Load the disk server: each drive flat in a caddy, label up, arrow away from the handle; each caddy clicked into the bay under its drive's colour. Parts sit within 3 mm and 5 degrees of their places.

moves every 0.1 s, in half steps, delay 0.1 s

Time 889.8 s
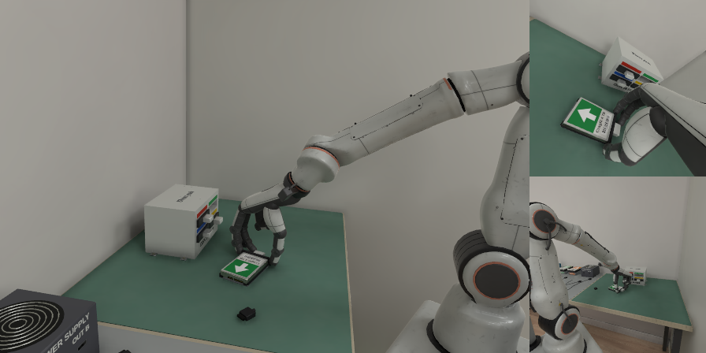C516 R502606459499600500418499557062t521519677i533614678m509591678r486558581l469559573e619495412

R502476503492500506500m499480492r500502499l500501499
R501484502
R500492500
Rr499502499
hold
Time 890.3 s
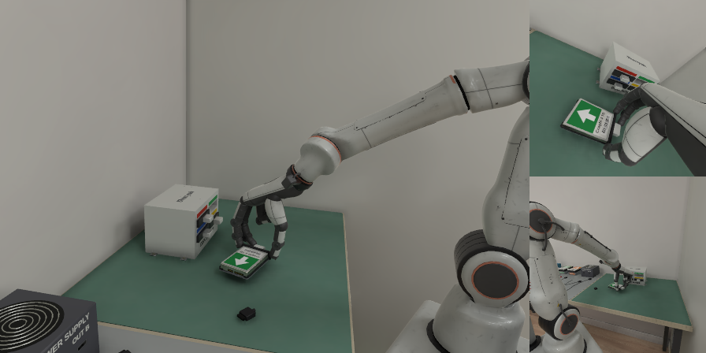C516 R501602459497600497418499557062t521519677i533614678m509591678r485561579l469560572e621495411

R501496502
R503484505498506501500
R511470509498514501500
R526462514500524500500
R542466515499530498500
R552476516499534498500
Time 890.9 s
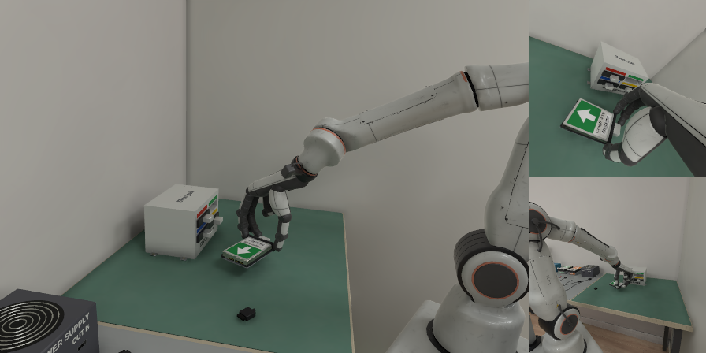C516 R506596462496600497428500569062t521519677i533614678m509591678r485561579l469560572e627496408

R560486517500536500500
R556490518500536500500
R545492520499536498500
R530492523501536497500
R521492524501536497500
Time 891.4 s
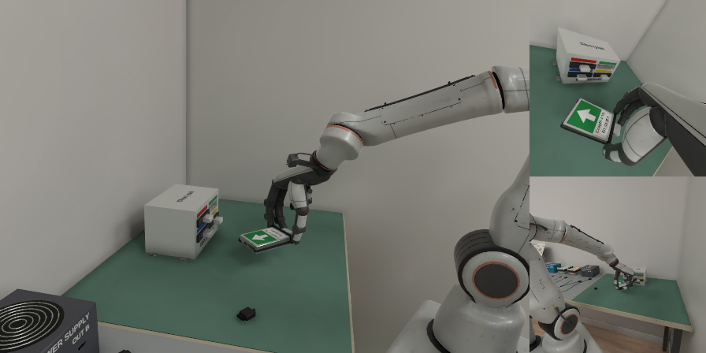C516 R519593467494600498455499590062t521519677i533614678m509591678r485561579l469560572e634498406

R508492526501536497500
R497492528499536498500
R484492530499536498500
R473492531499536498500
R459492533501536497500
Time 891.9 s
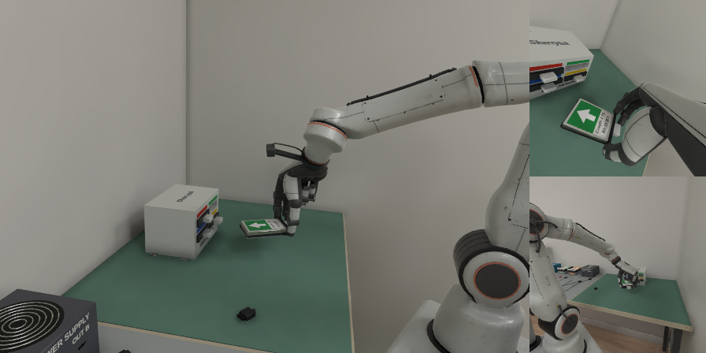C516 R517591475495600499488501599062t521519677i533614678m509591678r485561579l469560572e623496411

R453492534502536499500
R454490536500536500500t502544490m499481493
R465490534500534500500
R477488527501530502500
R489490520501524502500
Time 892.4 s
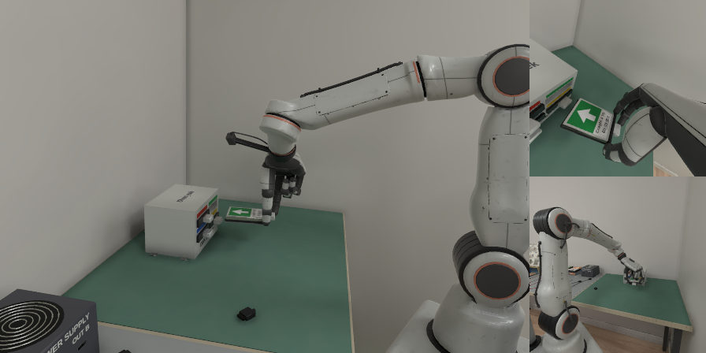C516 R506588483495600500521501598062t521519677i533614678m509591678r485561579l469560572e602496418

R499492513501514502500
R503494508500508500500
hold
R501496502501502502500
hold
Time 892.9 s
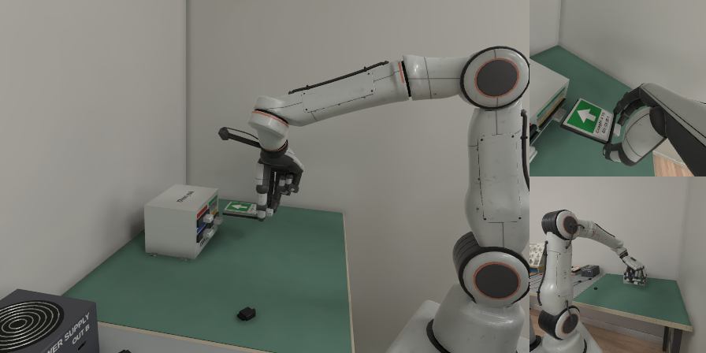C516 R506587486495600501529500596062t521519677i533614678m509591678r485561579l469560572e599497419

hold
hold
R487496499
R473494499
R467494501
R472496502500500500500
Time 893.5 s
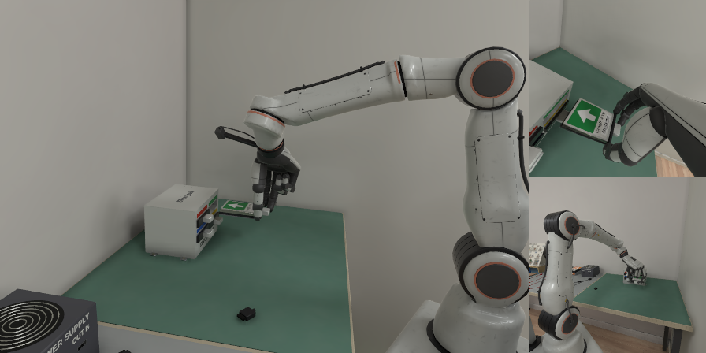C516 R502587485495600501529500596062t521519677i533614678m509591678r485561579l469560572e595498420

R478496503
R484496501
R487496502
R491500501
R494502502
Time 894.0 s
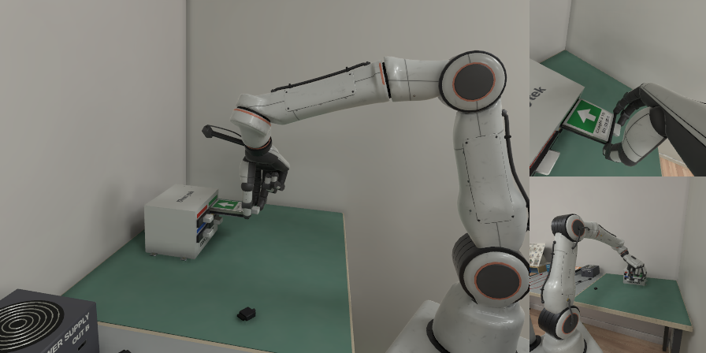C516 R496587486496600501529500596062t521519677i533614678m509591678r485561579l469560572e590499421

R497502502
R496500501
R494498502501500502500
hold
hold
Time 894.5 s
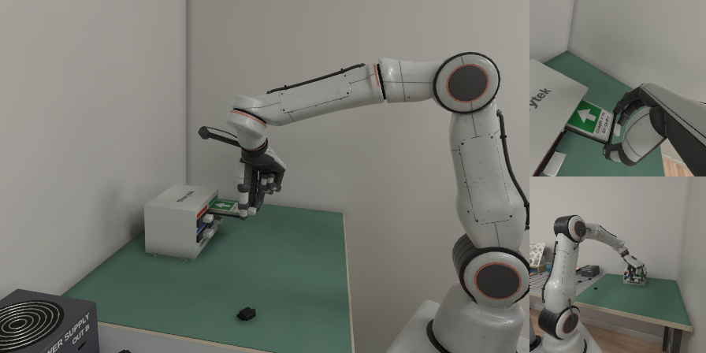C516 R494588486496600502529500596062t521519677i533614678m509591678r485561579l469560572e588500422

hold
R488498503
R472498505
R458498506
R457496508
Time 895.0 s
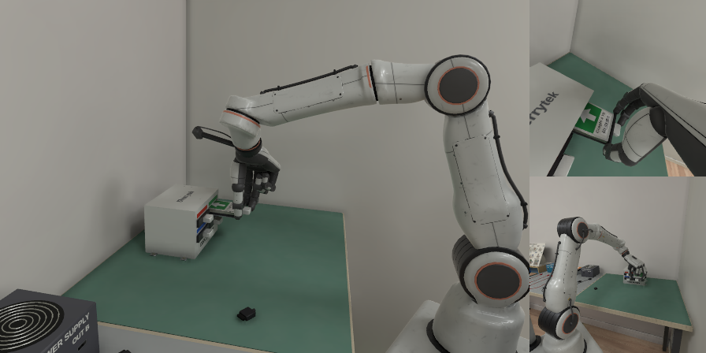C516 R488588487496600502529500596062t521519677i533614678m509591678r485561579l469560572e583502423

R461496507
R470498506500500500500t502534494i499483498m499486495
R477498506t500512499i500494499m500495498
R483498504t500499500i500501500m500501500
R488498503t500499500i500501500m500501500
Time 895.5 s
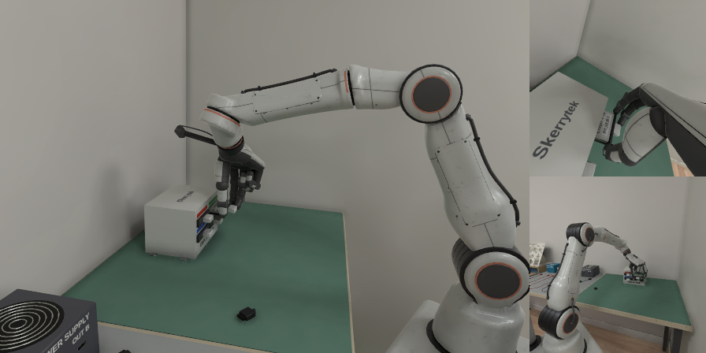C516 R480588489497600502530499596064t520517677i534615678m509592678r485561579l469560572e575505425

R489498502t500499500i500502500m500502500
R492498503t501499500i500502500m500502500
R498498501t501497500i500505500m500507500r500499502l500499502
R500498500t502493500i500510500m500517500l500500504
Rt502492500i500511500m500524500r500497508l501498505
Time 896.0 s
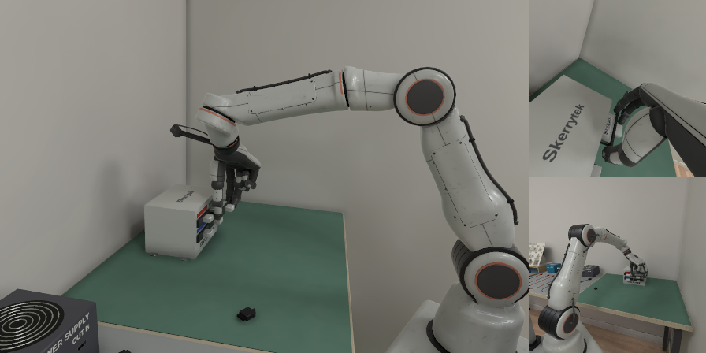C516 R478588489496600502529499596077t521513677i534622678m509601678r485560581l468559574e574506426

Rt501497500i500506500m500519500r500498505l502497508
R504498499501500502500t500502500i500501500r501496506l501497506
R516498499503500508500i500497500r501498505l500500502
R528498495502500513500i500496500l500500503
R533498495502500518500t500501500i500496500r500500503
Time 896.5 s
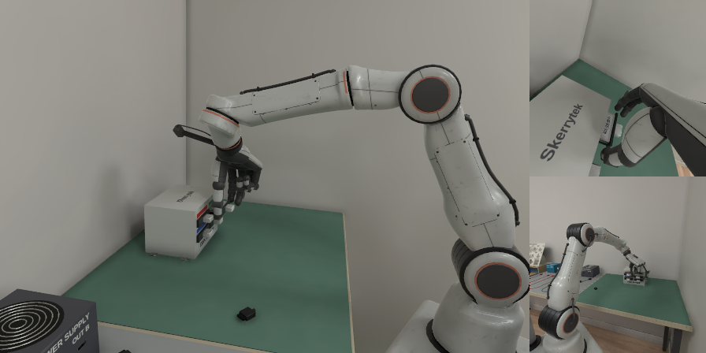C516 R480588489491600503529500596090t522511677i534625678m509620678r487556591l469557582e579504424

R530498494503502519500t500502500m500497500r499501503l501499503
R519500497503502519500t500508500i500493500m500491500
R512500499502502518500t500511500i500489500m500487500
R510500500500504517500t500511500i500488500m500487500
R509500499501504519500t500510500i500488500m500487500
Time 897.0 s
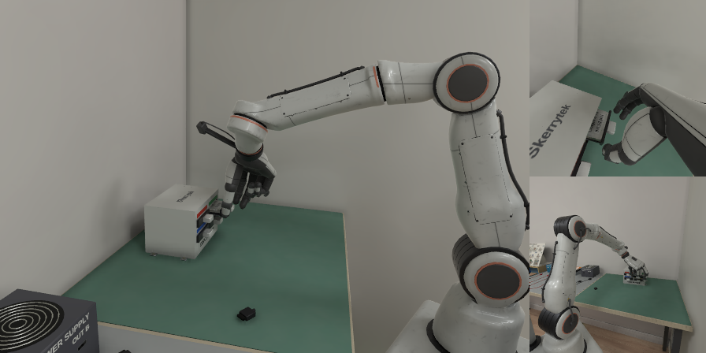C516 R484588488474596505531503595066t522522677i534613678m509607678r486557593l470556585e590499421

R508502497502504518500t500509500i500488500m500493500
R508502497501504516500t500509500i500488500m500494500
R506500498501504519500t500509500i500495500m500496500
R509502499501504519500t499503500i500495500
R509502499502502518500t499499500i500499500
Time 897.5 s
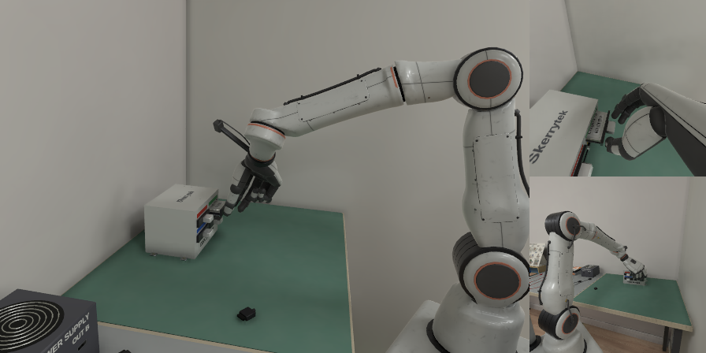C516 R484589488458590508533507594041t522535677i534599678m509596678r486557593l470556585e598497419

R509502499502504518500t500506498i500495499m500497498r500501499l500500499
R508502497501504516500t500503500i500499500m500500499r500501500l501500500
R506502498501504516500t500505499i500498499m500498499l501500499
R507502500502504518500t501508498i499496499m500496499r500501496l501500496
R507502500502504518500t500499501i500501501m500501501r500500501l500499500
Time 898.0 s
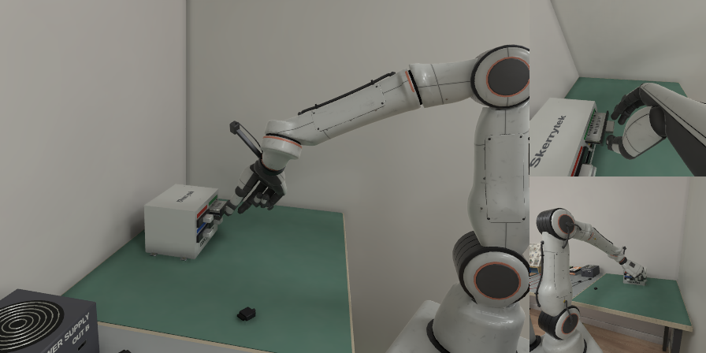C516 R485589488444582511535511593032t522541675i533594677m509593677r486558592l470556583e604496417

R506502498502504518500t500496501i500502501
R503504498501504516500
R491502501501504512500
R478500503500502507500
R469500504
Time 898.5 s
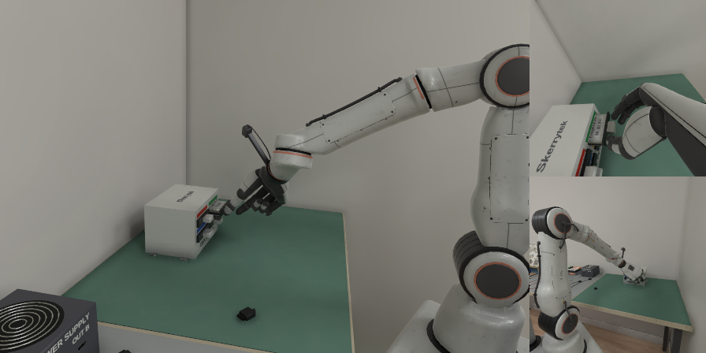C516 R482590488434574514536515592038t521537676i533596678m509596678r486557594l470555584e605496417

R467500505
R473498506
R477498506
R481498503
R481498503
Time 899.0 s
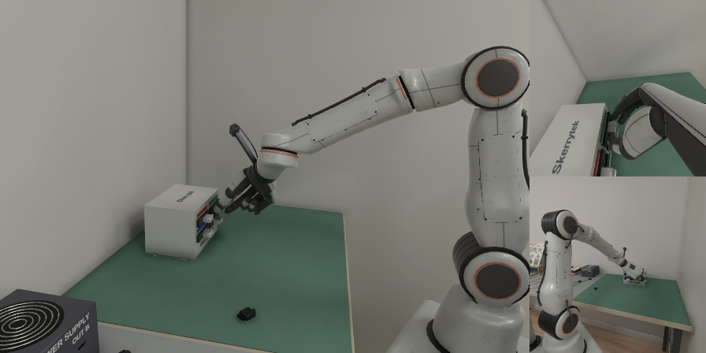C516 R476590489434574514536515592036t518538676i533596678m509596678r486557594l470555584e598497419

R478500503
R473502504t506498501
R473502504t508498502
Rt510497502i502501501
Rt512497502i503501501
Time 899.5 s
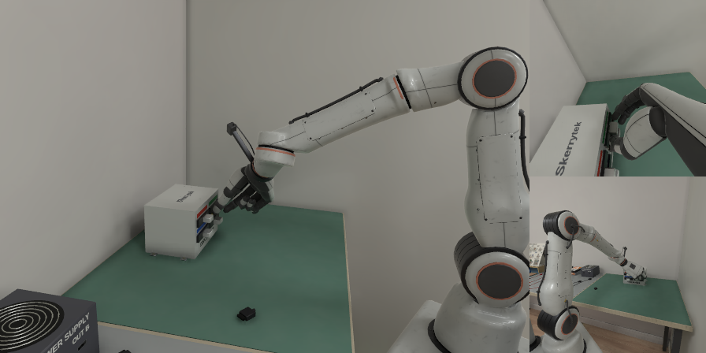C516 R475589489435574514537515592036t515539676i532596678m509596678r486557594l470555584e597497419

Rt513496502
Rt514494502i504502501m500502500
R484502501t515494502
R493502500t516493501i504503500
R497500499t515493501
R502498499t509500501i500497500m500497500
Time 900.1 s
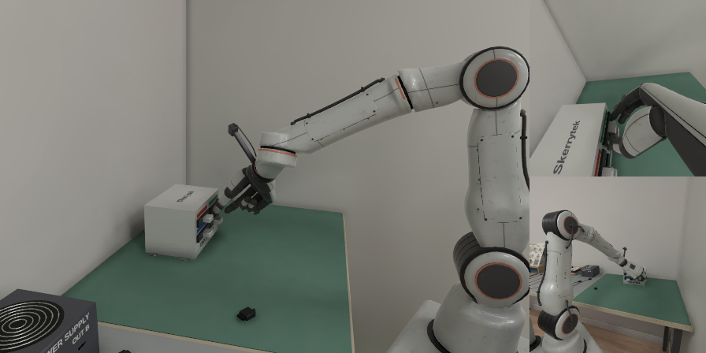C516 R476590489435574513536515592038t520538676i536597678m509598678r486557594l470555584e598497419

R502498499t503508501i498490500m500491500
Rt501510500i498488500m500488500
Rt501505499i498498499m500497499r500500499
R500498500t501507498i499498499m500498499r500500496l501501497
Rt501509497i499497498m500499498l501501496
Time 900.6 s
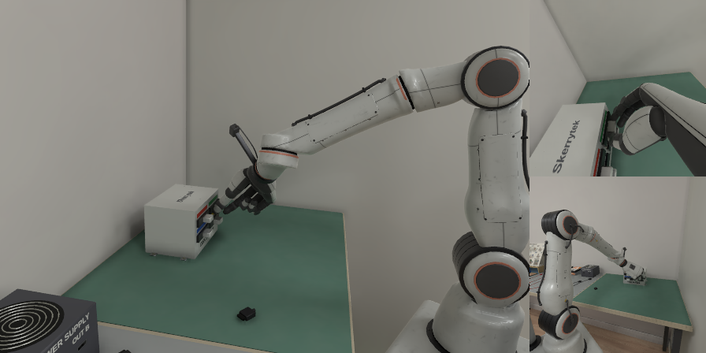C516 R476590489434574514536515592023t521545676i533590678m509589677r486557593l470555584e599497419

Rt501505498i500497499m500499499r500500496
Rt501502500i500498500r500500496l501501496
Rt501503500i500497500r500500496
Rt501502500i500498500m500501501r500501496l500501497
R506498501t501503499m500500501l500501498
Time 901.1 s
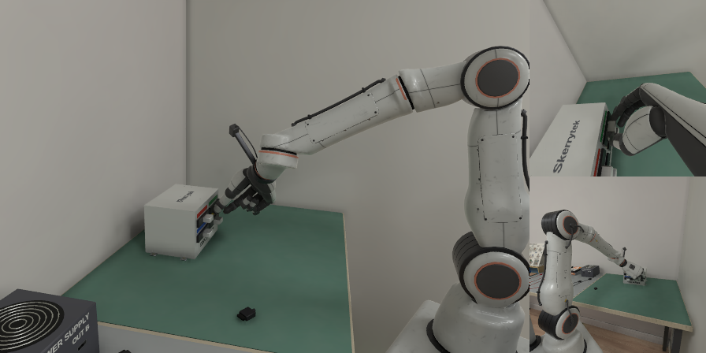C516 R476590489434574514536515592022t521545677i534589678m509588677r486557586l470557577e599497419

R507498500t501504499i499497499r499502498
R507498500
R509498499t500506499m500499500
R512498499m500498499r500501498l500500499
R512498499t500507498i500496499r500501497l500501498
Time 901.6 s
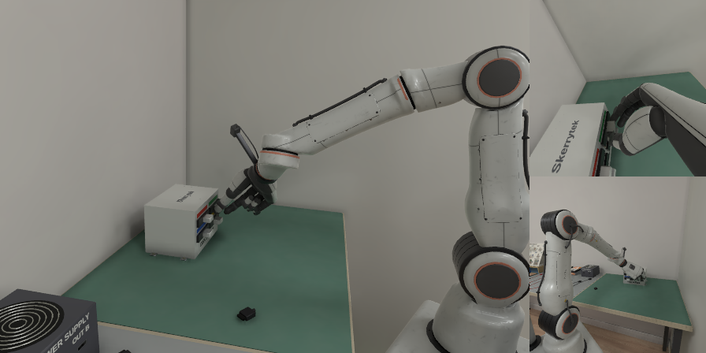C516 R477590489434574514536515592022t522545677i534589678m509587677r486559584l469558576e600497418

Rt500508498r500501497l500501497
Rt499509498i499495499m500499500r500501497
Rr500501498
Rt499507498i499496499
R506498501t500502500i500499500r500500501
Rt500499500i500501500m500501500l500500501
R503498501t500499500i500502500m500502500
Rt500498500i500502500m500503500
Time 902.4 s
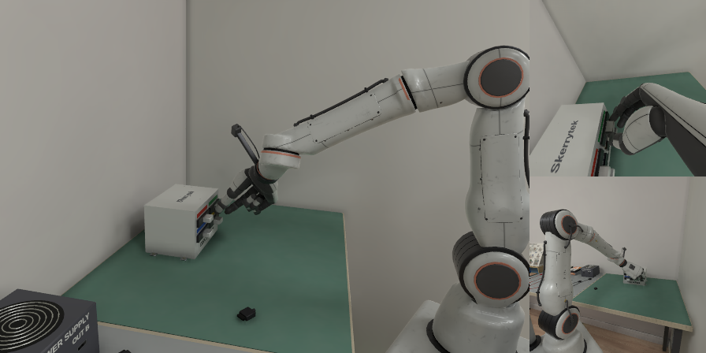C516 R477590489434574514536515592023t522543677i534590678m509586677r486560581l469559574e600497418

R506498498t500498500i500503500m500504500
R516496499t500494499i500505499m500506500r500499502l501499501
R537490494t500489500i500510500m500512501r500498506l501497504
R558482490t500485500i500515500m500516501r500499505l501499503
R573468487t500484500i500517500m500518501r500500505l502497505
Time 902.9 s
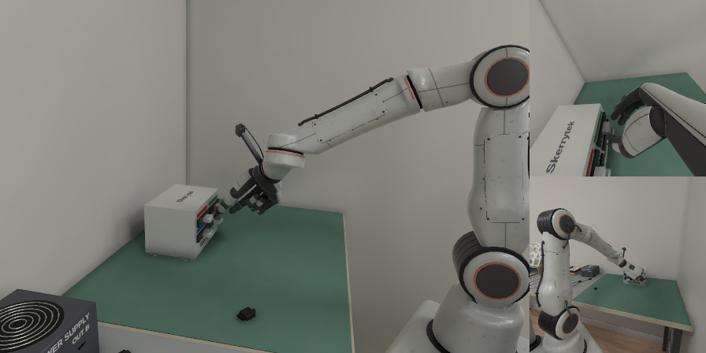C516 R483589488434574514536515592043t522534677i534599678m509597677r486558585l469557577e608496416

R579458488t500484500i500516500m500517501r499501505l501498504
R570452489i500509500m500511500r500500503l501498504
R555456492r500500503
R535466495r500499502l500500502
R522478497r500499502
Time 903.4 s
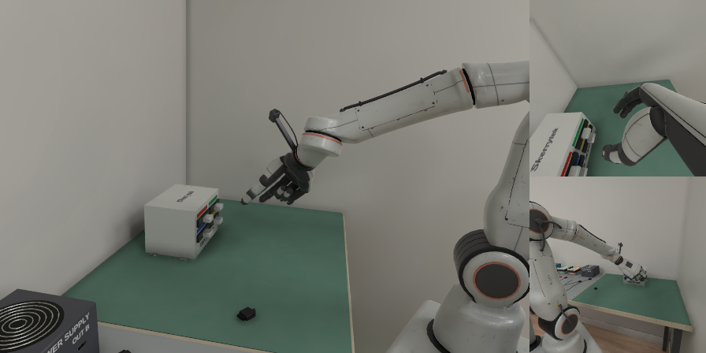C516 R500578485434573514536515592080t522516677i534617678m509617678r486559591l470554582e627496409

R512488499r500499502l500501502
hold
hold
R500500500
hold
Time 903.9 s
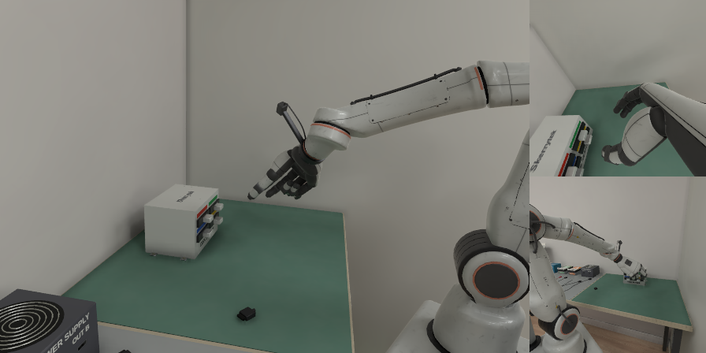C516 R502575485434574514536515592080t522516677i534617678m509617678r486558594l470555584e629496408

hold
hold
hold
hold
hold
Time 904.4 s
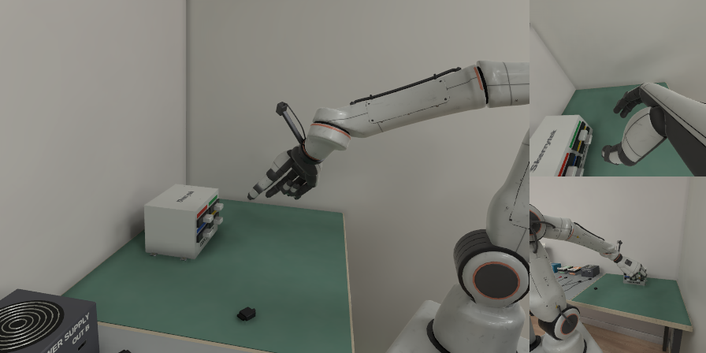C516 R502576485434574514536515592080t522516677i534617678m509617678r486558594l470555584e628496408

done
